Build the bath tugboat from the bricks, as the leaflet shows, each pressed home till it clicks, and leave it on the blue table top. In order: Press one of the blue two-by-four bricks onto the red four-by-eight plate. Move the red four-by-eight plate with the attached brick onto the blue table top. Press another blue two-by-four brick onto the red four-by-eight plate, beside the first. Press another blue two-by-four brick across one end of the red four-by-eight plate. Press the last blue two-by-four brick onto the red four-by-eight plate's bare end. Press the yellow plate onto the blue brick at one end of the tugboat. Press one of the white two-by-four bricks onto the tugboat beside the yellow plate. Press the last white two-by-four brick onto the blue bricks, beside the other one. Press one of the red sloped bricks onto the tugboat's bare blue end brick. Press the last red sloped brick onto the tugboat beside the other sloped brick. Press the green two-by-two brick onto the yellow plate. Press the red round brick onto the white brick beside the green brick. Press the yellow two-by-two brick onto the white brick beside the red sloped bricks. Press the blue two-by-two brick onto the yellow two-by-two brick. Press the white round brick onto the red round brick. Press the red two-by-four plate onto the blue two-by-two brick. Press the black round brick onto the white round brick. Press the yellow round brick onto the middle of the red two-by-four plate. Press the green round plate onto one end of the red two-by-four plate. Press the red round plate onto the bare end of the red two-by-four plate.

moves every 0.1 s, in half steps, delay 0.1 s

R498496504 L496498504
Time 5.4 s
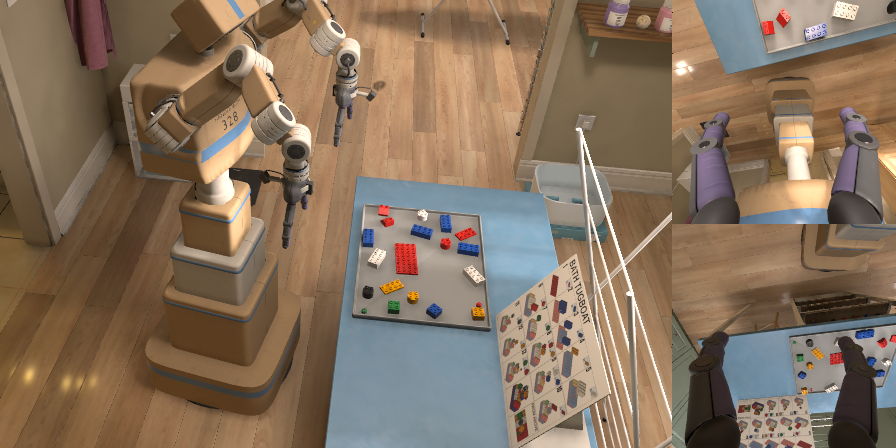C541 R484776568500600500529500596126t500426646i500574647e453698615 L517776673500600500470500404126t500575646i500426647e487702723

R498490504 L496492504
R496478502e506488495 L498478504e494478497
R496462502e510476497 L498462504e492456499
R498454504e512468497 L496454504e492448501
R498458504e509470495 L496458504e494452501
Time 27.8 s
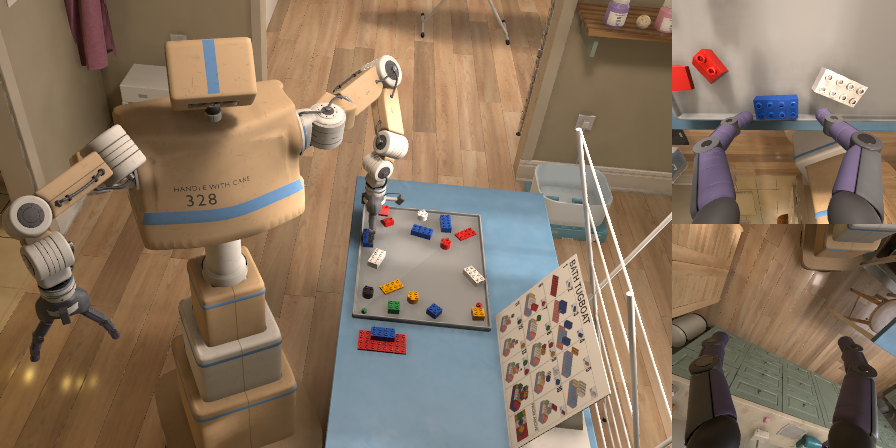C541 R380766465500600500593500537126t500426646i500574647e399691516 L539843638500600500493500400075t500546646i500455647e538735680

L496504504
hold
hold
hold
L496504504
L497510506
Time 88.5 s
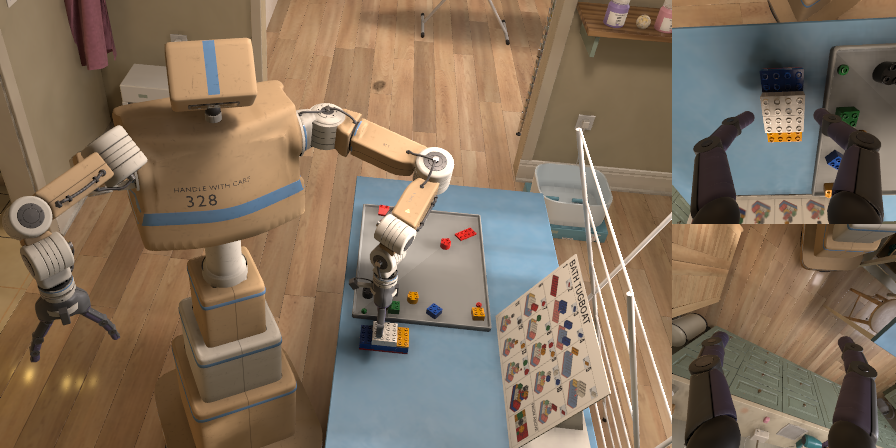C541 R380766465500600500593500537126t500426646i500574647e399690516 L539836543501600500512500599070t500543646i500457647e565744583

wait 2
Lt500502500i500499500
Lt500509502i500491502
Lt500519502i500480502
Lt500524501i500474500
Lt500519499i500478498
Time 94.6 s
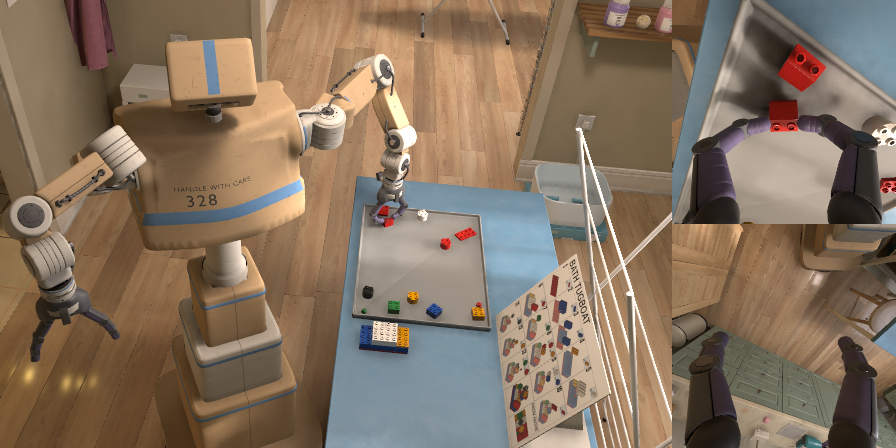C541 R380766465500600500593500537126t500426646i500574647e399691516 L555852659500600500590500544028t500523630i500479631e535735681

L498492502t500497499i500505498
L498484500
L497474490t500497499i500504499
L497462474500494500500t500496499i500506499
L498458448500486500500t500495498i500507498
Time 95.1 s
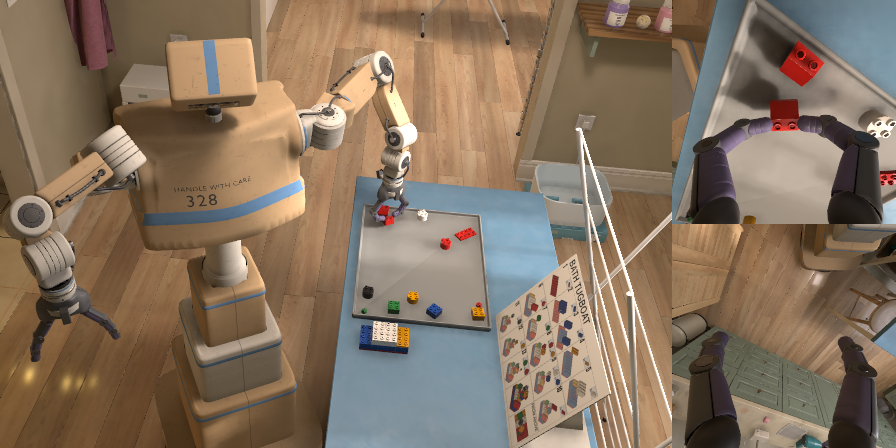C541 R380766465500600500593500537126t500426646i500574647e399691516 L555847657500600500589500545025t500522630i500480630e535731681

L497460422500480500500t500494498i500508497
L495466406500478500500t500493497i500509496e543506475
L492472398500476500500i500510495
L492476392500472500500t500492497i500511495
L488482393500472500500t500492496i500512494
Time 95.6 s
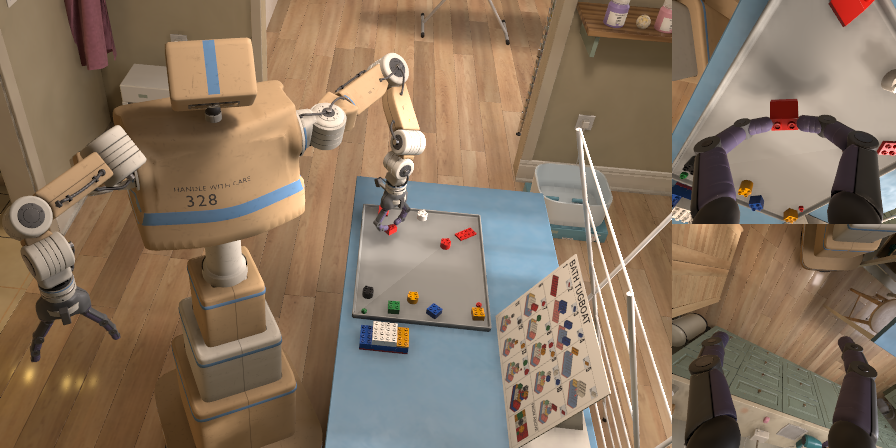C541 R380766465500600500593500537126t500426646i500574647e399691516 L554839632500600500577500563025t500522630i500480631e549732672

L484484395498472500500
L482486393498472500500
L479488392500472500500
L479490392500472500500
L475490392500472500500
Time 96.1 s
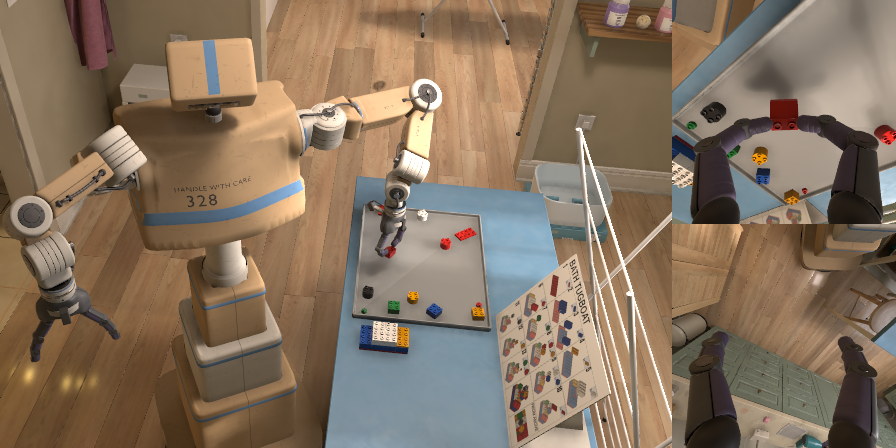C541 R380766465500600500593500537126t500426646i500574647e399691516 L550836603500600500560500580025t500522630i500480631e568739645

L474492394500472500500
L472494397500472500500e525514366
L470494397498472500500
L466496395498470500500
L462500398500472500500
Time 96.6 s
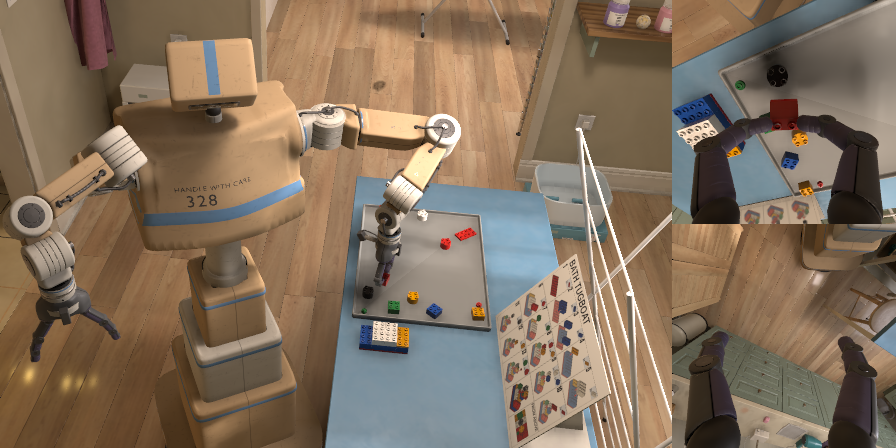C541 R380766465500600500593500537126t500426646i500574647e399691516 L543836575500600500537500593025t500522630i500480631e574744611

L460502400500472500500e478502380
L463504404498474500500e469496391
L466508413498476500500e467498407
L467512427498480500500e467508425
L476512450498486500500
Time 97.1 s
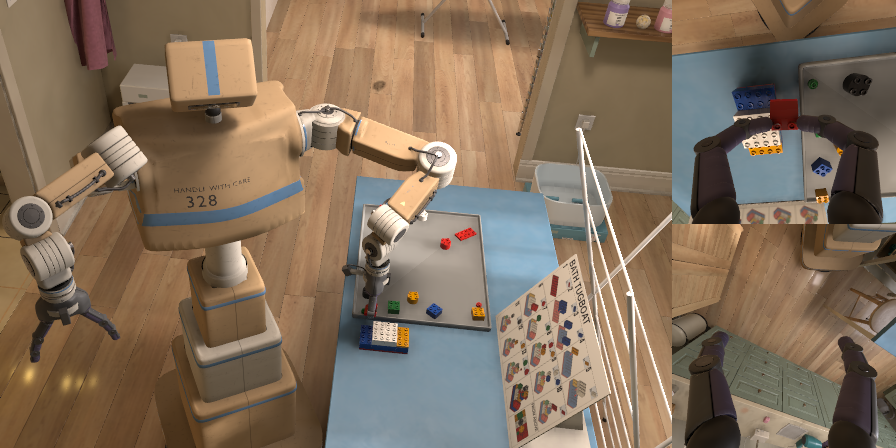C541 R380766465500600500593500537126t500426646i500574647e399691516 L533838551500600501515499599025t500522630i500480631e566744584

L485512474
L493510491498498500500
L498504498
hold
hold
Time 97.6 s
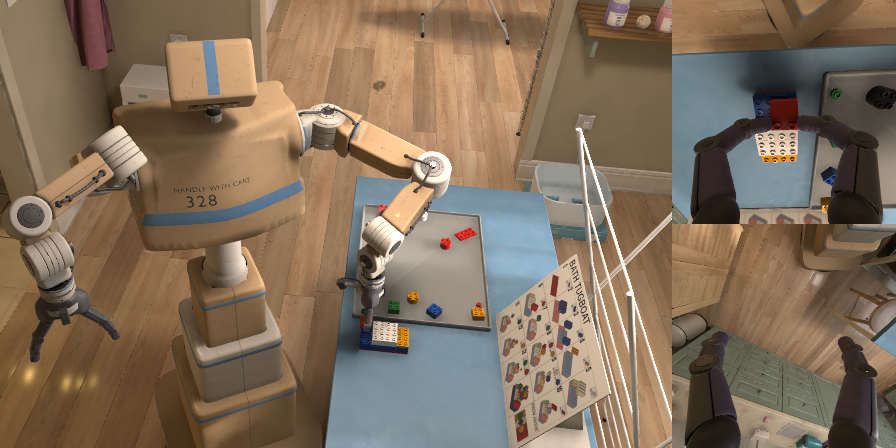C541 R380766465500600500593500537126t500426646i500574647e399691516 L531841547500600500512500599025t500522630i500480631e564746581

hold
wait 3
L503502506500498498500
L505508507502498496500
L503514506
L500518502
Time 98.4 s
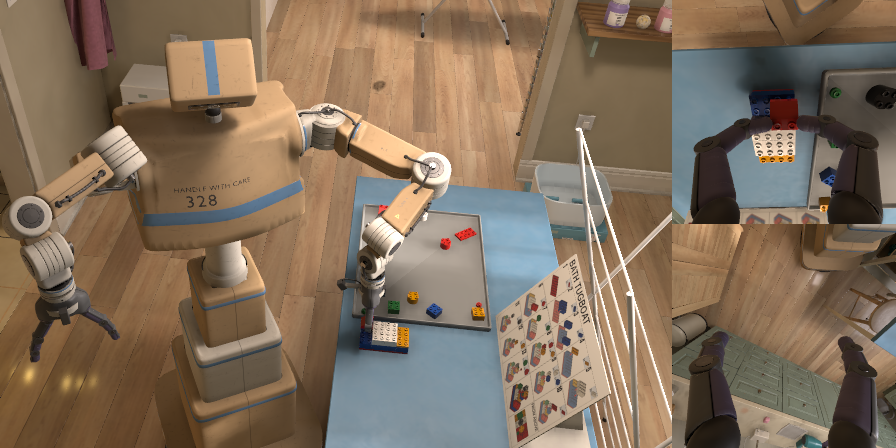C541 R380766465500600500593500537126t500426646i500574647e399691516 L532843547501600501511499599025t500522630i500480631e564747580

L500516502
L502510502
L500506502
L500506502
L498506500
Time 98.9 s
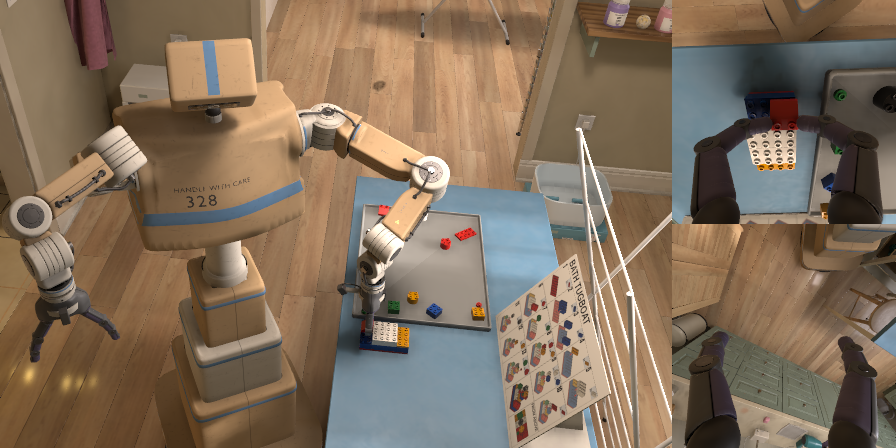C541 R380766465500600500593500537126t500426646i500574647e399691516 L533846547501600501511499599025t500522630i500480630e563749580

L498508500
L498512502
L498516502
L500520502
L500522502
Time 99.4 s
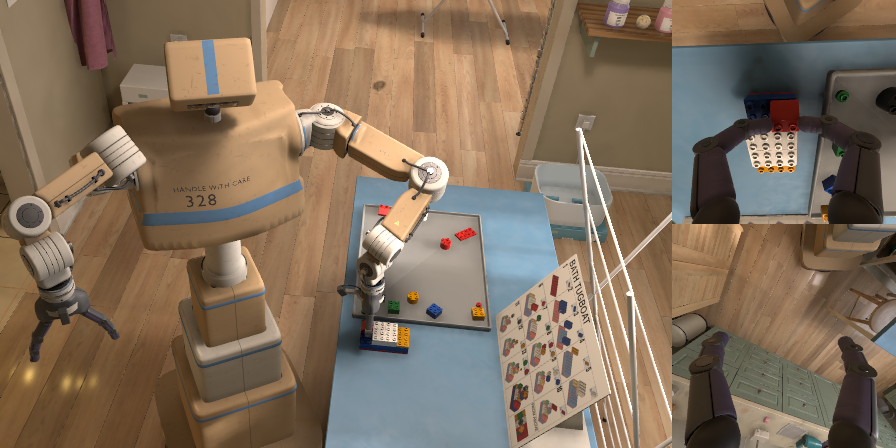C541 R380766465500600500593500537126t500426646i500574647e399691516 L533847547502600500511500599026t500523628i500480628e563750580

hold
hold
hold
L498504502
L498490502
L498484502
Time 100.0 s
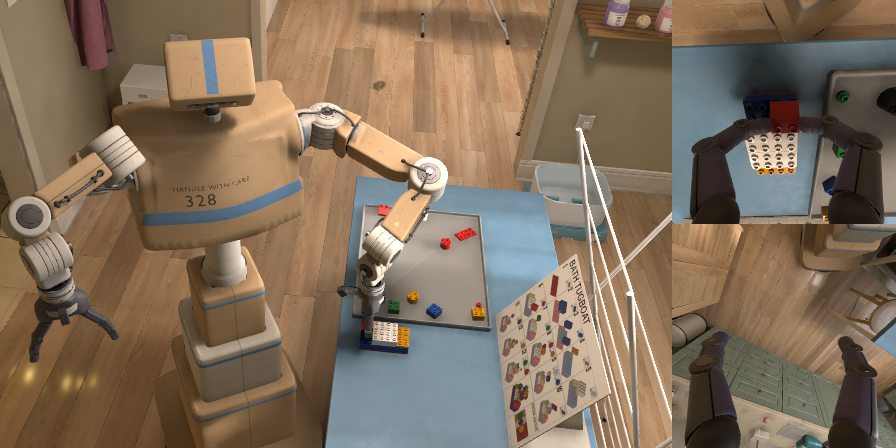C541 R380766465500600500593500537126t500426646i500574647e399691516 L533847547502600501511499599026t500523628i500480629e563750580

L498482504t500491497i500514494
hold
L498492502
hold
hold
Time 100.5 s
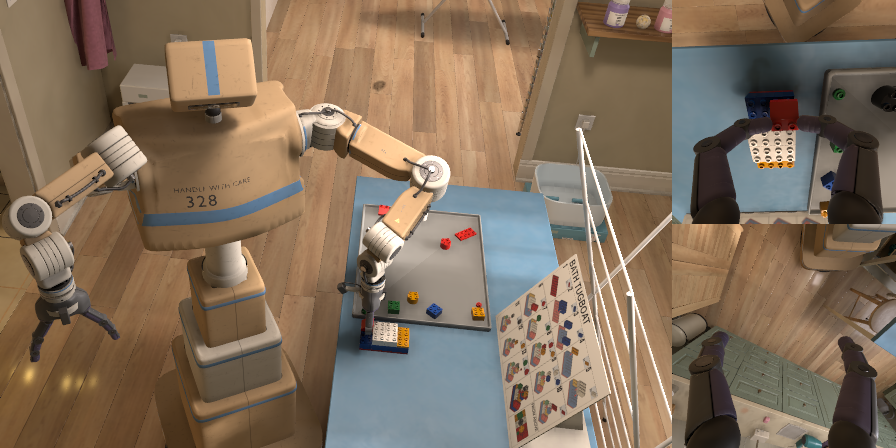C541 R380766465500600500593500537126t500426646i500574647e399691516 L533845547501600500511500599025t500522630i500480630e564749581

L498500500500502498500
L496502498502502498500
L498504498502502498500
L500504500
L500504502
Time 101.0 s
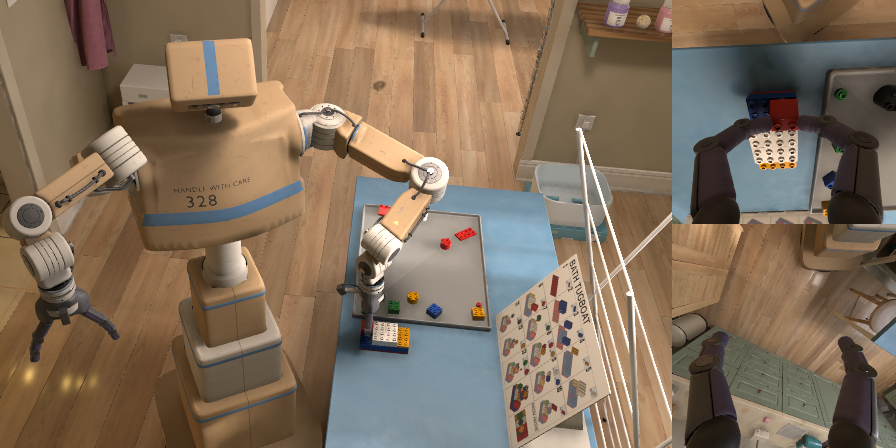C541 R380766465500600500593500537126t500426646i500574647e399691516 L533846547503600501513498599025t500522630i500480630e562750579

L498504502
L498506502
L498510502
L498512502
L498514502
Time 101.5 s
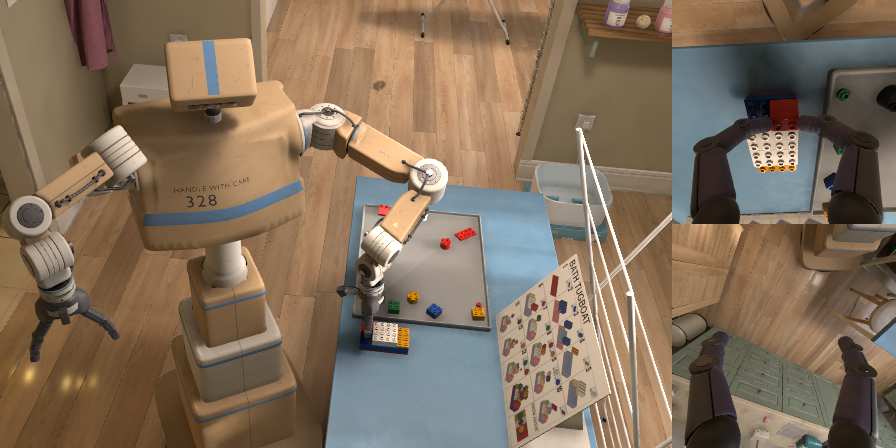C541 R380766465500600500593500537126t500426646i500574647e399691516 L533847547503600501513499599025t500522630i500480630e562751579

L498516502
L498518502i500513495
L498518502
hold
hold
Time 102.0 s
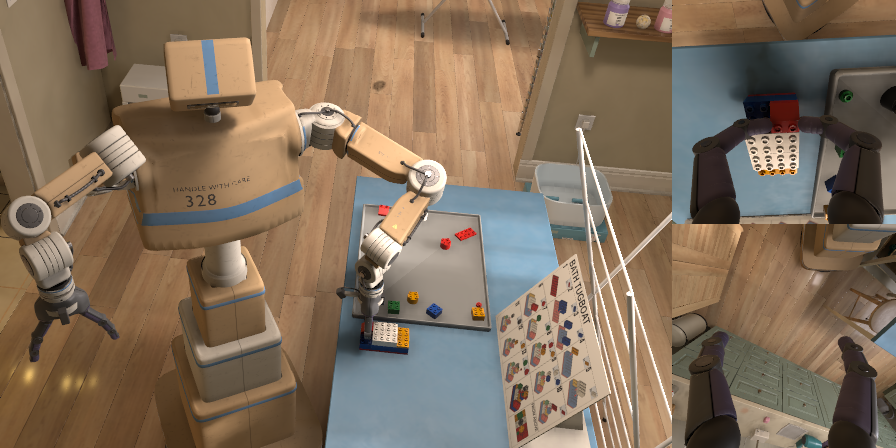C541 R380766465500600500593500537126t500426646i500574647e399691516 L533848547503600501513498599026t500523628i500480628e562751579

L498504502t500493499i500510498
L498494504t500498500i500504500
L498492502t500501500i500499500
L498490502t500502499
L498484504
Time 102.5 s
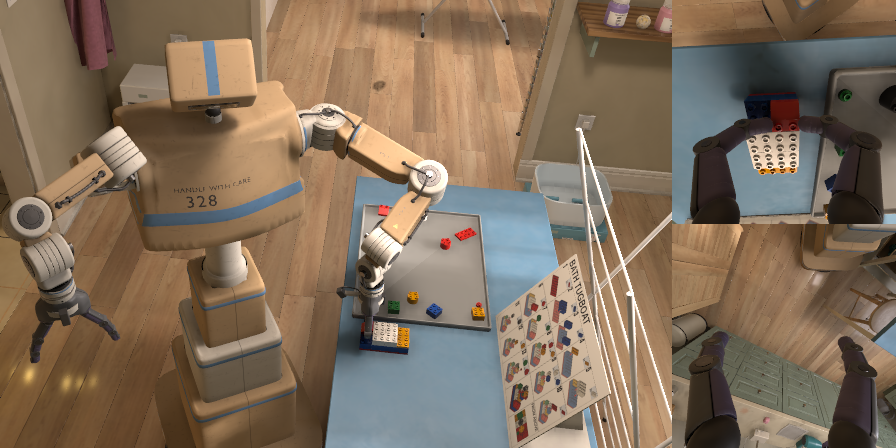C541 R380766465500600500593500537126t500426646i500574647e399691516 L533847546503600501513498599027t500524628i500480629e562751579

L501478508500502500500t500498500
L507470525500508500500t500498501i500499501
L513466547500516500500t500498502e524472535
L522470572500526500500i500499502
L529474591500534500500t500500501i500499501
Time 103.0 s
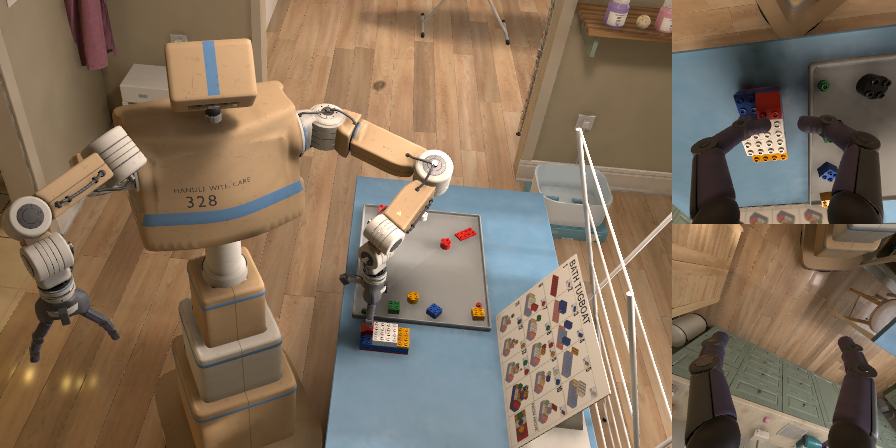C541 R380766465500600500593500537126t500426646i500574647e399691516 L536841556503600500524499597027t500522629i500479630e568745587

L530480603500538502500
L529484607502540502500
L527488608502540500500
L527490608502540500500
L523494610502540500500
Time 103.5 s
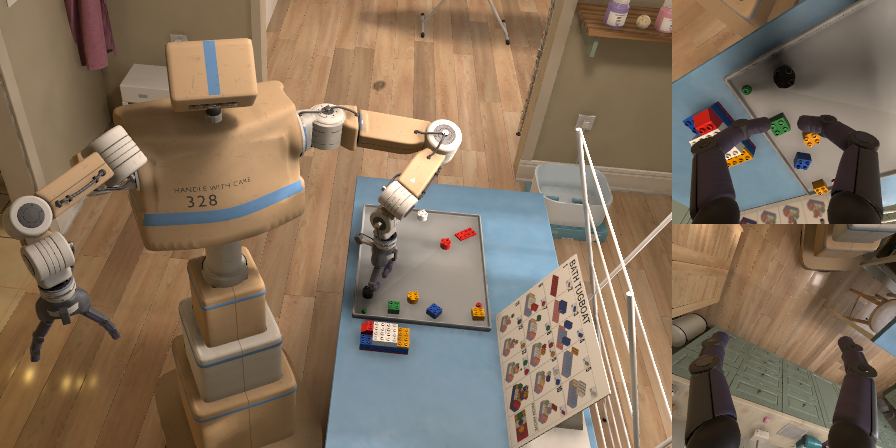C541 R380766465500600500593500537126t500426646i500574647e399691516 L544837584502600499557499582028t500522630i500478630e574743619

L521494608500540500500
L519496611500542502500
L519498609502542502500
L517498611502542500500e429484635
L515498611500542500500
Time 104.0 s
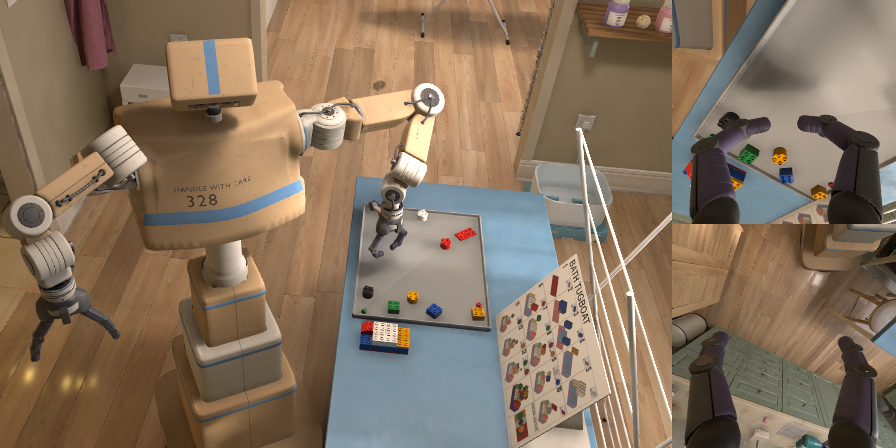C541 R380766465500600500593500537126t500426646i500574647e399691516 L550837612501600499583499556028t500522630i500478630e562738657

L509502612500540500500
L509504614502540500500
L509504612502542500500e404480574
L507506612500542500500e408478559
L503508612500542500500e432460536
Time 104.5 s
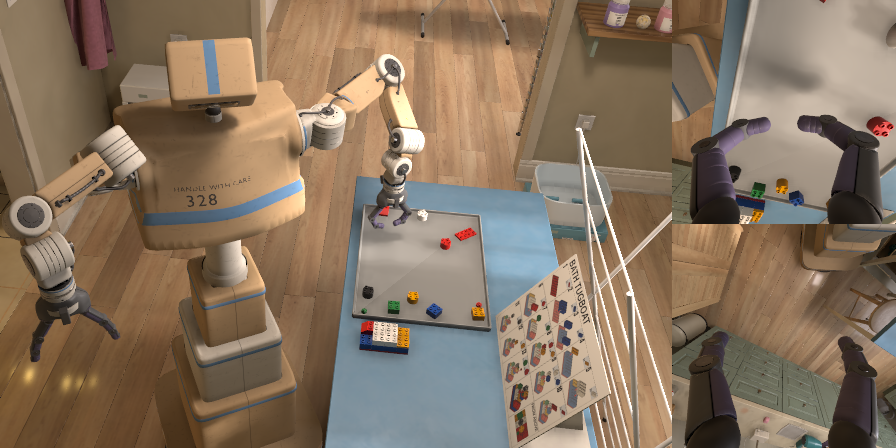C541 R380766465500600500593500537126t500426646i500574647e399691516 L553838642500600499598500522028t500522630i500478630e537733680

L501510609500540498500e467444510
L501514609502540498500e484448500
L500518603502538498500e486474502
L498522587500532498500
L496522567500524500500
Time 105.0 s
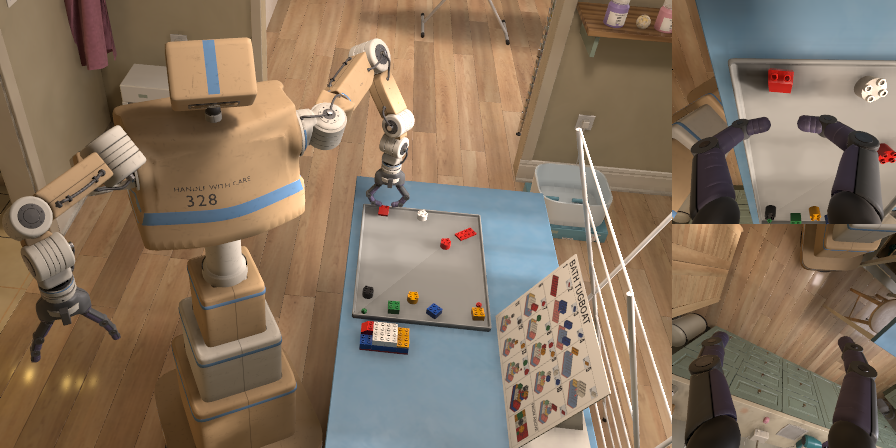C541 R380766465500600500593500537126t500426646i500574647e399691516 L554843669500600500599500488028t500522630i500478630e531724682

L497522541502516500500
L496518521
L497508508500502498500
L498500502
hold
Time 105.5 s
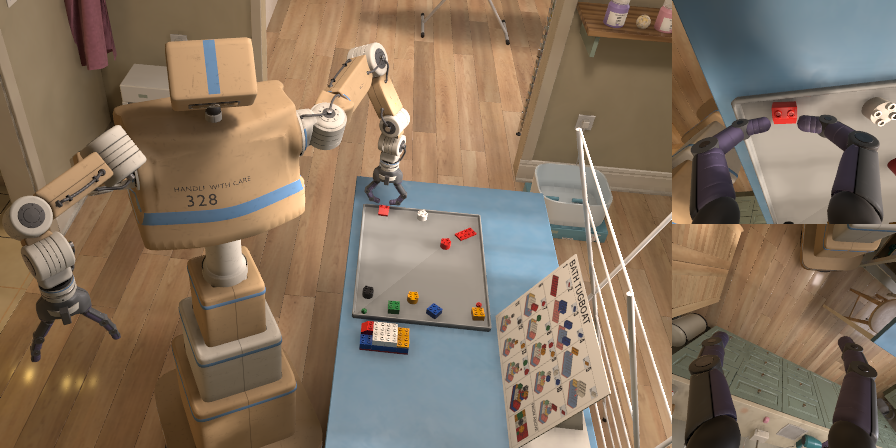C541 R380766465500600500593500537126t500426646i500574647e399691516 L554847674500600500598500481028t500522630i500478630e530727683

hold
L496506500
L496514500
L498514500
L498510500
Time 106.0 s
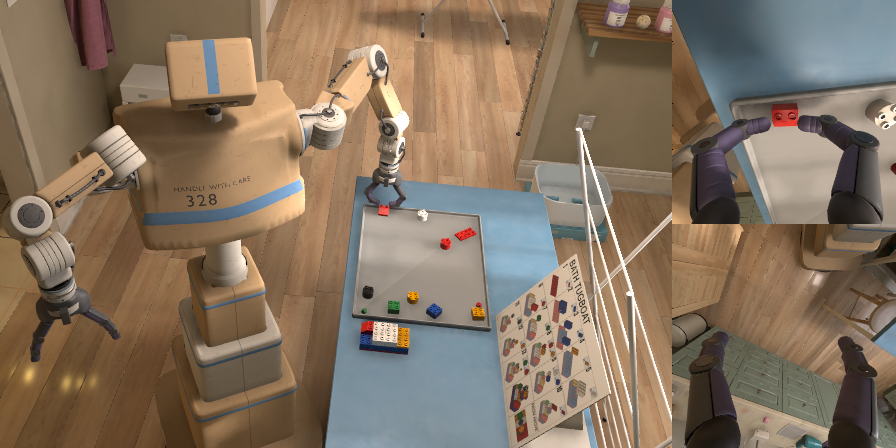C541 R380766465500600500593500537126t500426646i500574647e399691516 L553850674500600500598500481028t500522630i500478630e531729683

hold
hold
hold
Lt500495500i500505500
hold
hold
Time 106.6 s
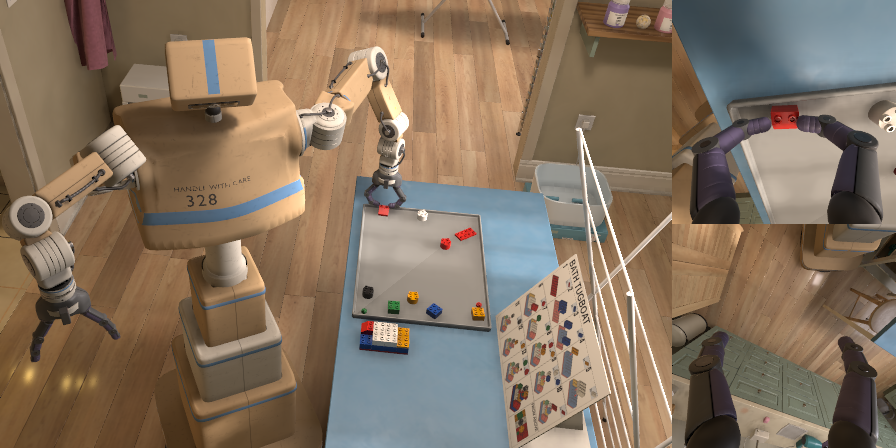C541 R380766465500600500593500537126t500426646i500574647e399691516 L553851674500600500598500481021t500519630i500481630e531730683

Lt500497500i500505500
Lt500502500i500502500
Lt500499498i500506497
Lt500496497i500509495
Lt500494497
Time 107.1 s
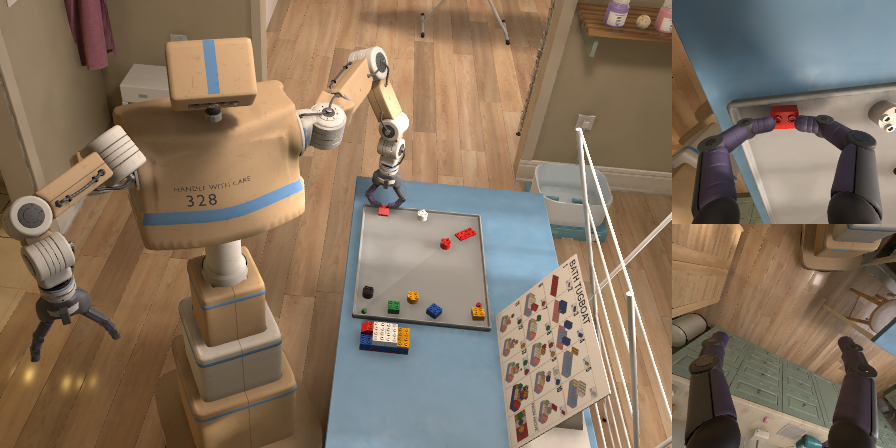C541 R380766465500600500593500537126t500426646i500574647e399691516 L553851674500600500598500481019t500519630i500483630e531730683

L496494502t500493497i500510496
L496484500
L497472490500502500500t500493497
L499462474500508500500i500510495
L498458450500516500500
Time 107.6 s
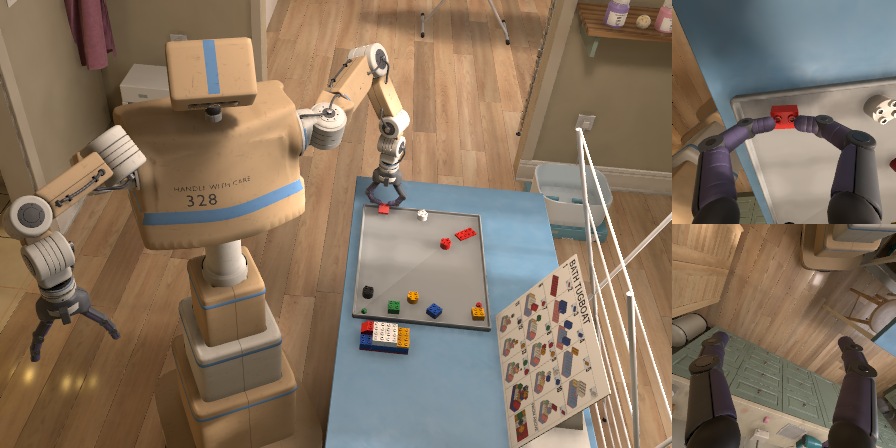C541 R380766465500600500593500537126t500426646i500574647e399691516 L553846672500600500598500478019t500519630i500483631e531725682

L499460424500524500500e522474483
L497466404500530500500e536484478
L496472398500532500500e547494472
L496476394500534500500e555504468
L494480392498534500500
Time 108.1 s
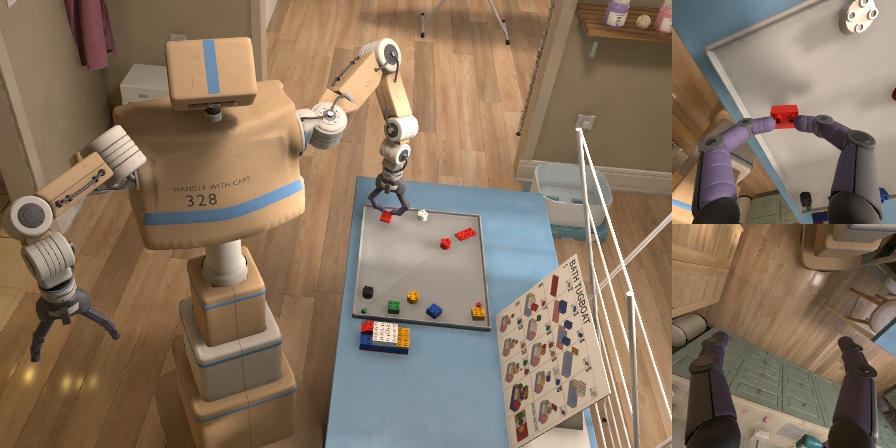C541 R380766465500600500593500537126t500426646i500574647e399691516 L553838647501600501589500454019t500519630i500483631e541721676

L489484390498534500500
L490486394500532502500
L487486391500534500500
L486488393500534500500
L485490391500534500500
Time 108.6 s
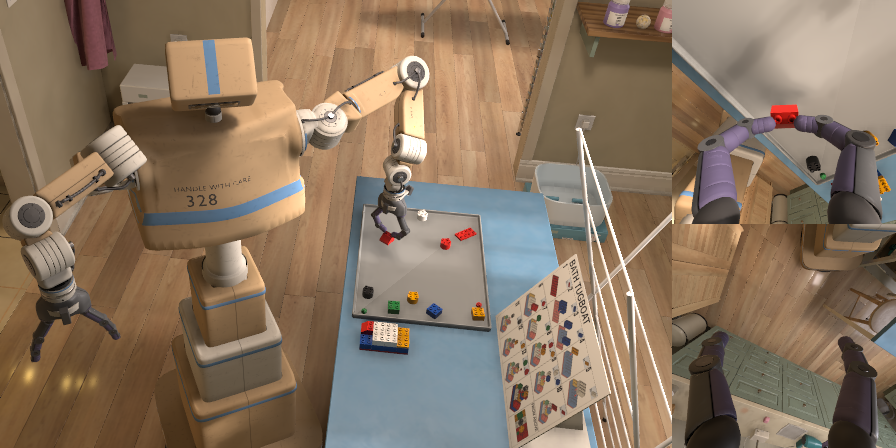C541 R380766465500600500593500537126t500426646i500574647e399691516 L551834618500600500570500429019t500519630i500483631e560729659

L484492393500534500500
L482492393500534500500
L480492394500534500500
L478494394500534500500
L475496392500534500500e520540375
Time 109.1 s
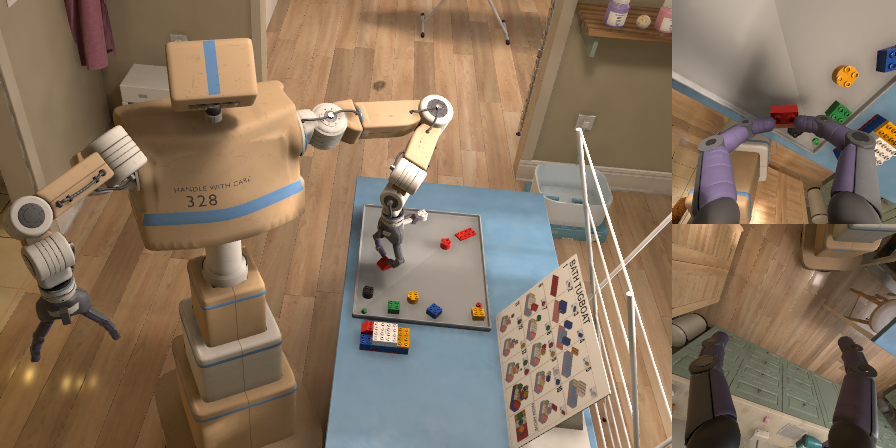C541 R380766465500600500593500537126t500426646i500574647e399691516 L547833593500600500547500412019t500519630i500483631e571741637

L474498394500534498500e509520370
L474498394500534498500e499502369
L472500395500534498500e489488372
L470502395500534500500e480476378
L468504397498534500500e468474383
